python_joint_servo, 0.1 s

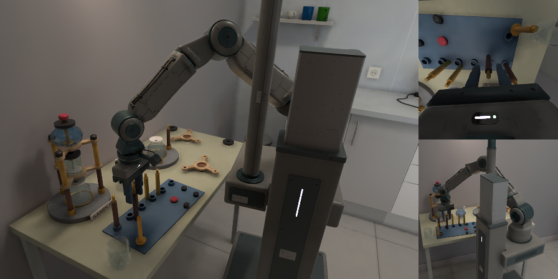R joints -106 46 27 91 -25 49 58, -259 464 101, 0 -1 -100, -100 9 0, 37. Torso joints 396. Base. Camera -848 70 622, 86 25 -44, 30 -95 4
arm.servo_j([-1.852, 0.804, 0.473, 1.593, -0.441, 0.856, 1.010])
arm.gripper.move(0.037)
torso.move(0.396)
base.move(0.000, 0.000, 0.000)

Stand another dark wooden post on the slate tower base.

arm.servo_j([-1.857, 0.821, 0.464, 1.597, -0.449, 0.833, 1.015])
